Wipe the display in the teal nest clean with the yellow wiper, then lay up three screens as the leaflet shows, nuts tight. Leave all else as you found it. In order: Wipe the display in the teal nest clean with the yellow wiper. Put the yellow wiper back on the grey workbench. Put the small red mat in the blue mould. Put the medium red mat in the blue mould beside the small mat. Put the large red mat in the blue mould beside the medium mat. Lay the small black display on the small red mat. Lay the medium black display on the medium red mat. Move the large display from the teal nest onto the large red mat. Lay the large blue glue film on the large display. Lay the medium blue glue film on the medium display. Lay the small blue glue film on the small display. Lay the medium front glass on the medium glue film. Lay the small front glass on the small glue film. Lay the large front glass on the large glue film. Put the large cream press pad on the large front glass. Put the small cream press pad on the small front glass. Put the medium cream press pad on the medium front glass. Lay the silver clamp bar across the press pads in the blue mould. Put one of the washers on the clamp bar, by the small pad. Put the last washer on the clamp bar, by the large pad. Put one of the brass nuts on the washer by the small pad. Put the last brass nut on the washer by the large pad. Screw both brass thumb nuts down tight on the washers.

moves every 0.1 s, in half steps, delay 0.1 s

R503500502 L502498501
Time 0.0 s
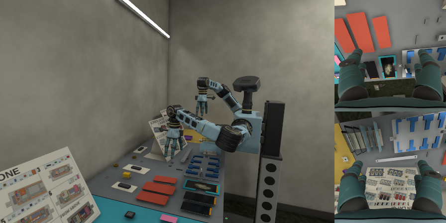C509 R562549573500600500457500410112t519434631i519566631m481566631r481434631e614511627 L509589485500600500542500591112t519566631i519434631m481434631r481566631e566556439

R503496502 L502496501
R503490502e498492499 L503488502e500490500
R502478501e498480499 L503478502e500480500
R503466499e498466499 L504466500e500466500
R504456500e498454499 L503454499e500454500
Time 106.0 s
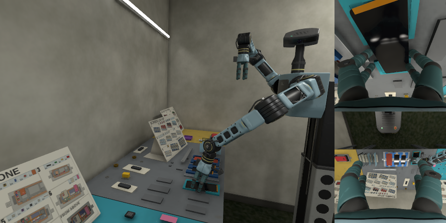C509 R610487527500600500469500405112t519434631i519566631m481566631r481434631e655448587 L542625468477597512453500412073t518545631i519457631m481457631r481543631e602522427

Lt500498500i500505500m500503500r500498500
Lt500497500i500506500m500504500r500497500
Lm500503500
L504492500
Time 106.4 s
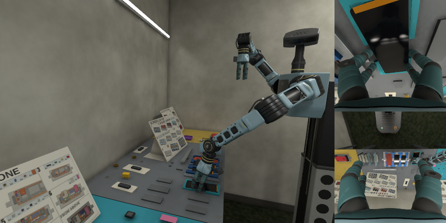C509 R610487527500600500469500405112t519434631i519566631m481566631r481434631e655448587 L542625468477597512453500412072t518545631i519457631m481461631r481542631e602522427

L504482500
L503460502
L503432502
L507418516
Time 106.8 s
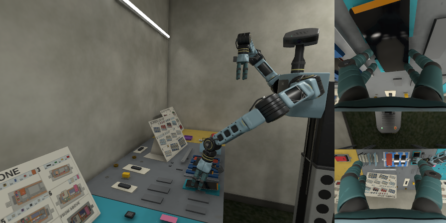C509 R610487527500600500469500405112t519434631i519566631m481566631r481434631e655448587 L542621468477596512453500412071t518545631i519458631m481461631r481540631e602519424

L513418533
L523432563500502500500e494468499
L533446594e482478522
L541462615e477490540
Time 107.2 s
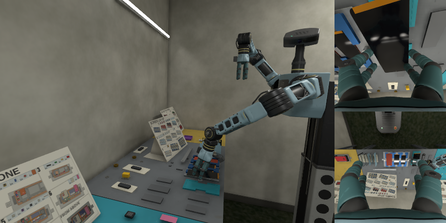C509 R610487527500600500469500405112t519434631i519566631m481566631r481434631e655448587 L545609476476596512453500412071t518545631i519458631m481461631r481540631e602514423

L543472628503504499500e473500554
L543482632e470502566
L545490633502504501500
L544498635502504501500
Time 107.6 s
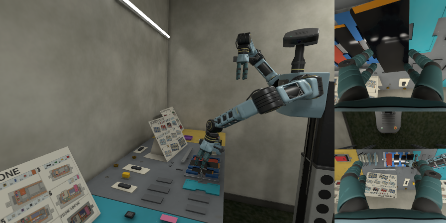C509 R610487527500600500469500405112t519434631i519566631m481566631r481434631e655448587 L551606497477596513451500413071t518545631i519458631m481461631r481540631e597513432

L544500635
L543502637502504501500
L544502635
L544502635e496520609
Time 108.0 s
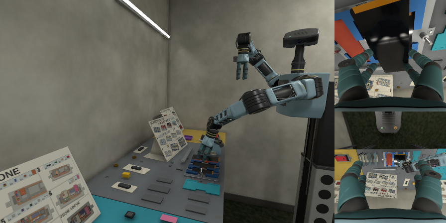C509 R610487527500600500469500405112t519434631i519566631m481566631r481434631e655448587 L557606518477596514450501413071t518545631i519458631m481461631r481540631e594517447

L544504635502504501500e503520613
L540508628e511522611
L537518615e520528604
L528534591503502502500e526534590
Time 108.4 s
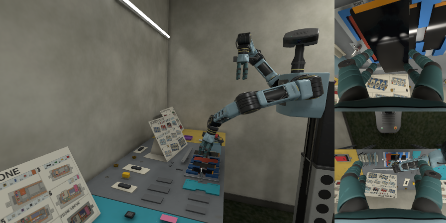C509 R610487527500600500469500405112t519434631i519566631m481566631r481434631e655448587 L563608539477596515449501414071t518545631i519458631m481461631r481540631e595521465

L518554560
L510560531
L505554512
L502538501
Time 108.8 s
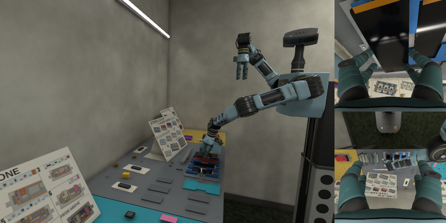C509 R610487527500600500469500405112t519434631i519566631m481566631r481434631e655448587 L565617547477596516448502415071t518545631i519458631m481461631r481540631e599527475

hold
hold
hold
hold
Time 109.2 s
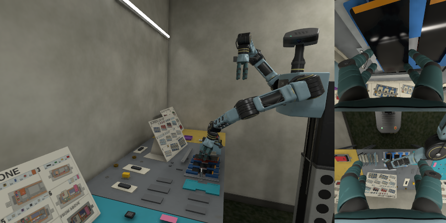C509 R610487527500600500469500405112t519434631i519566631m481566631r481434631e655448587 L565619547476596516448502415071t518545631i519458631m481461631r481540631e600528475

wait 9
L501500498499500495500
L501500498499500490500
L500500500499500486500
L500500500500502484500
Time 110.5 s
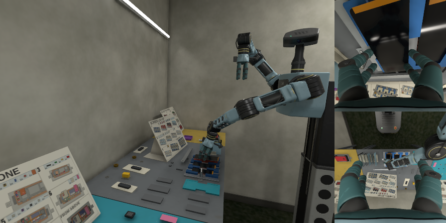C509 R610487527500600500469500405112t519434631i519566631m481566631r481434631e655448587 L565619547480597516448503415071t518545631i519458631m481461631r481540631e601529476

L500500500
hold
hold
hold
